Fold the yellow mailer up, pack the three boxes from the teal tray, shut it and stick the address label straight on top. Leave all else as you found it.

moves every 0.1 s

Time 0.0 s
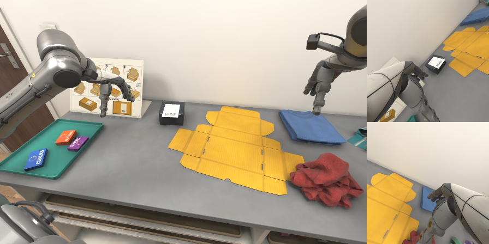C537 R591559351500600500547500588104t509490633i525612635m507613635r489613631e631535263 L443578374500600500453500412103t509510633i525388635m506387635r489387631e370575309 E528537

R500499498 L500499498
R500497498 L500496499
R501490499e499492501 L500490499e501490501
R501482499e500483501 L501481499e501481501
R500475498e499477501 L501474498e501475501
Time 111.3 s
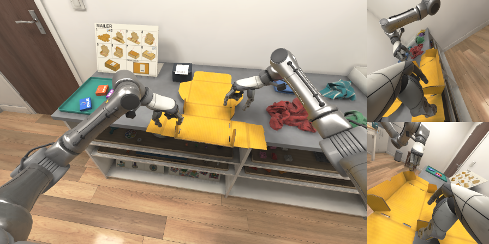C547 R559622390481598490405485527045t512509634i516593636m507547580r489544571e603587304 L487623362505599511401506491039t512487634i516411635m507453580r489457571e398611305 E509546

R519514509495501503500 L505513499500512503500
R510511503 L503510499500506502500
L501503499500502500500
hold
L500499499500500500500
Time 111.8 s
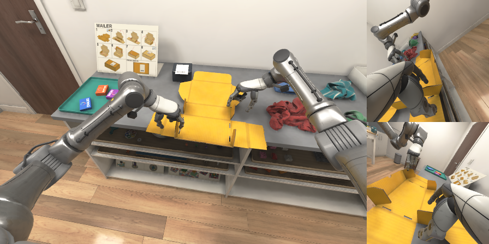C547 R563625391480597488405484528047t512507634i516595636m507547580r489544571e600584307 L488626362504599510400504499039t512487634i516411635m507453580r489457571e400610307 E509546

hold
hold
R500499498 L500499498
R500498497 L501498497
L501498498
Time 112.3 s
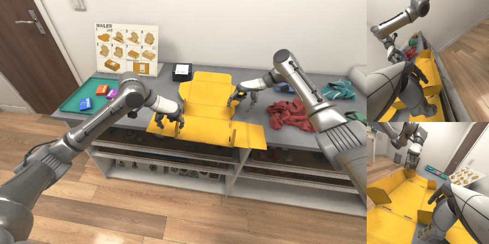C547 R563625391480597488405484528047t512507634i516595636m507547580r489544571e601585306 L488626362504599510400504499039t512487634i516411635m507453580r489457571e400610307 E509546

hold
hold
R501511497 L501512502
R501522495 L503523505
R500520492 L504522512
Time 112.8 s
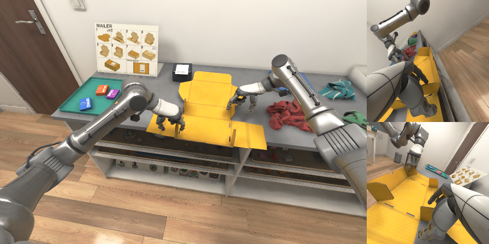C547 R563631390480597488406484528047t512507634i516595636m507547580r489544571e600587306 L489632364504599510400504499039t512487634i516411635m507453580r489457571e401612306 E509546

R498509489 L506512519
R497501483 L506509522
R497500478 L506511522
R496500476501499500500 L505513521m500500502
R495501476501498500500 L505515518
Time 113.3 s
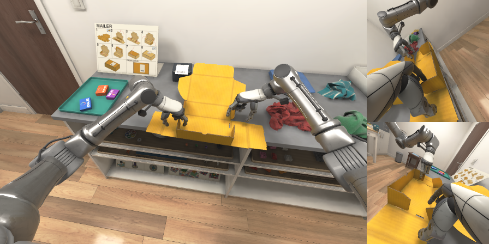C547 R562632382480597489405484528047t512507634i516595636m507547580r489544571e607595298 L492637375504599510400504499039t512487634i516411635m507453579r489457571e407611311 E509546

R495504476501497500500 L502511510
R496507476502496501500 L500505500
R497511477503495501500 L499501495
R497514479503495500500 L499501494
R497516481502495500500 L499501495
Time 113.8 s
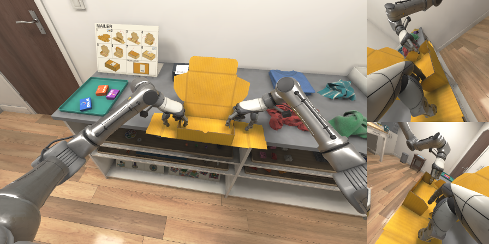C547 R560637370481598494403482519047t512507634i516595636m507547580r489544571e613602289 L492639377504599510400504499039t512487634i516411635m507453580r489457571e408611312 E509546

R497517483502495500500r501499500 L499501495
R498513490 Lm499500501
R499507496
R497503500
R494503501
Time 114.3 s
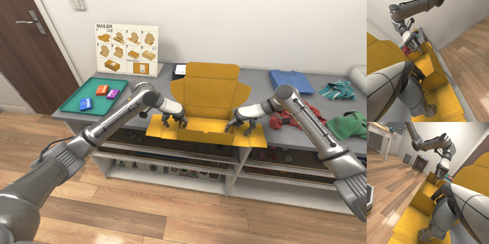C547 R558640367481598495403482515048t511507634i516595636m507547580r490543571e613606285 L492639376504599510400504499039t512487634i516411635m506453581r489457571e408611311 E509546

R492503501r500501500
R493503502
R493503502 Lm501501500
R493504502r500500501 L500497499
R494505502r500500501 L500483498
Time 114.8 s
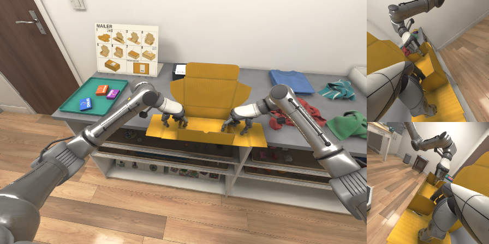C547 R555640368481598495403482515048t511507634i516595636m507547580r489543571e612606286 L492639376504599510400504499039t512487634i516411635m507454581r489457571e408611311 E509546

R496507502 L499467497501500500500i500501500
R498509501 L493465496503500499500t500498500i500503500m500499499e493491503
R499511500 L486473497506500497500t500492500i501509500m500499498r500500498e487497495
R500511500 L477486497509500496500t500499500i500502500m500499500r500500501e479504484
L470496498512499495500t500498500i500501500r500500501
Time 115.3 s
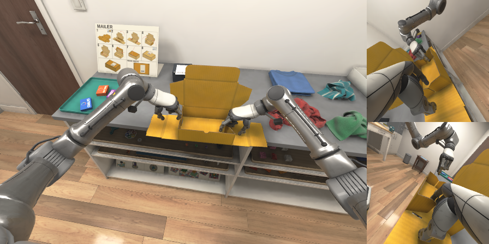C547 R553642369480598497403481515048t511507634i516595636m507548580r489544572e610607287 L485626375508597521400509499033t513484634i516416635m507453580r489457571e402609310 E509546

Rm499499500 L468501498513499494500i500503500r500500501
L468503497513500495500t500492499i501512498m500500498r500500498
Rr500500499 L469506495514501496500t500501500i500501500m500501500r500499500
Rm500499500 L471511491515502498500t500499500i499499500r500500501
Rr501499499 L474516486516502501500i499498501m500500501r500500501
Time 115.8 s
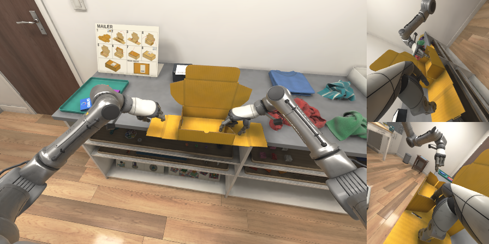C547 R553642369480598497403481515048t511507634i516595636m506547581r489544571e611607287 L469629373516588545401516504029t513482634i516420635m507454580r489456571e387615292 E509546

L477520482517503503500t501492499i501508499m500500499r500500499
L479523480517504504500t500499500i500501500m500499500r500500499
Rm500499499 L480525480517504504500t500498500i500501500r500500501e486513453
L481528483517504504500t500499500i500501500r500500501e491513454
L484532487517504503500t501490499i501510499m500500498r500500498
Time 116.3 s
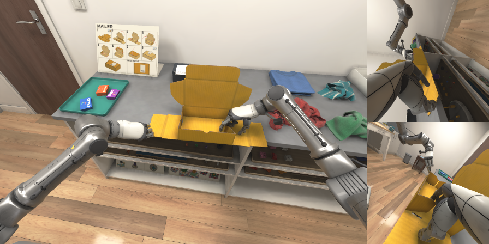C547 R553641369480598497403481515048t511507634i516595636m506547581r489543571e611607288 L459639365515573567401508513024t514478634i517423635m507453580r489456572e378621268 E509546

L490537493517503502500t500499500i500501500m499500500r500500499
L495539497516502501500t500498500i500501500m500500501
L498526499510501501500t500502501i499495501r500500502
L500510500r500500501
Rm501499499
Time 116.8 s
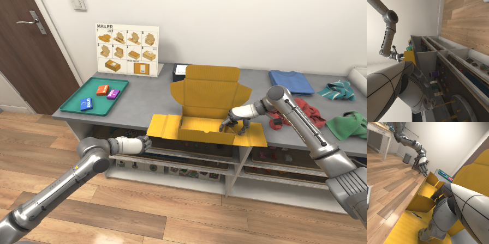C547 R553642369480598497403481515048t511507634i516595636m506547581r489543571e611607288 L455653364516557580402503518020t514475634i516424636m507453580r489456571e378624256 E509546

hold
L501499500500500500500
Rm500500499r500499500
hold
L504499506500498500500
Rm499500500 L510499516500494500500
